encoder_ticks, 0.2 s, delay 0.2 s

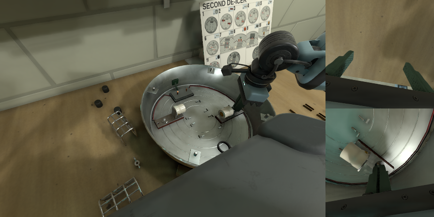R joints 72 90 -43 132 -90 90 169, 347 -401 43, 1 0 -100, 81 -59 1, 2. L joints 42 100 3 128 108 -96 38, 342 412 149, 0 -1 -100, 0 -100 1, 110. Torso joints 378. Base. Head -26 52. Camera 193 -33 413, 56 -27 -78, -43 -90 0
2871,3074,1560,3554,1023,3073,3966,2,2526,3190,2082,3504,3282,959,2482,110,378,0,0,2048,1755,2636

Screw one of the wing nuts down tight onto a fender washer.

2871,3074,1560,3554,1023,3073,3960,28,2526,3190,2082,3504,3282,959,2482,110,378,0,0,2048,1756,2636
